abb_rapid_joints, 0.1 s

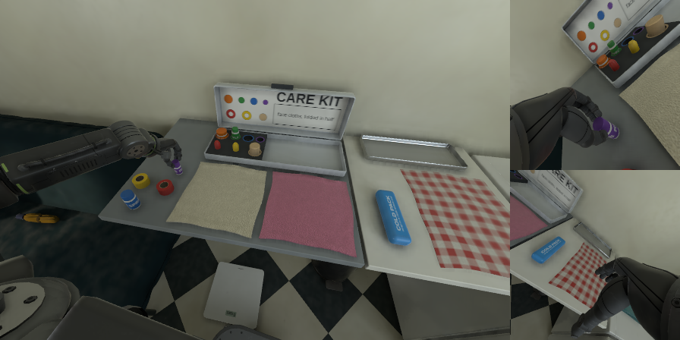R joints -65 69 92 127 88 -80 17, 350 -440 221, 0 0 -100, 100 0 0, 81, tips 13 -10 103, 18 89 104, 3 90 105, -11 90 102, -24 88 86. L joints 56 82 -66 108 56 -48 43, 517 413 58, 7 0 -100, -99 -10 -7, 22, tips 13 -21 105, 20 -55 105, 6 -55 105, -8 -34 56, -18 -32 50. Torso joints 691. Base. Head 16 46. Camera 129 22 512, 67 19 -72, 28 -96 0
T_ROB_R: MoveAbsJ [-64.9,69.3,92.2,127.2,88.0,-80.4,16.8], vmax, fine, tool0;
T_ROB_R: g_MoveTo 80.6;
T_ROB_R: Set_thumb [12.5,-10.3,103.3];
T_ROB_R: Set_index [17.8,89.0,104.3];
T_ROB_R: Set_middle [3.3,89.6,105.3];
T_ROB_R: Set_ring [-10.5,89.9,102.2];
T_ROB_R: Set_little [-23.7,87.8,85.8];
T_ROB_L: MoveAbsJ [55.6,82.2,-65.8,107.7,56.1,-48.2,42.7], vmax, fine, tool0;
T_ROB_L: g_MoveTo 21.5;
T_ROB_L: Set_thumb [12.6,-21.1,104.7];
T_ROB_L: Set_index [19.7,-55.3,105.5];
T_ROB_L: Set_middle [5.8,-55.1,105.5];
T_ROB_L: Set_ring [-8.3,-33.8,55.8];
T_ROB_L: Set_little [-17.9,-32.5,50.3];
Set_torso [690.7];
Set_base [0.0,0.0,0.0];
Set_head [16.0,45.9];

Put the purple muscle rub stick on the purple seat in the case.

T_ROB_L: MoveAbsJ [54.8,82.0,-66.2,107.3,55.2,-47.1,43.3], vmax, fine, tool0;
T_ROB_L: g_MoveTo 4.3;
T_ROB_L: Set_thumb [12.6,-26.1,104.6];
T_ROB_L: Set_index [19.7,-51.3,105.5];
T_ROB_L: Set_middle [4.8,-52.1,105.5];
T_ROB_L: Set_ring [-8.6,-33.9,55.3];
T_ROB_L: Set_little [-17.9,-32.6,49.7];
Set_base [-0.1,0.2,0.0];
Set_head [15.9,45.9];
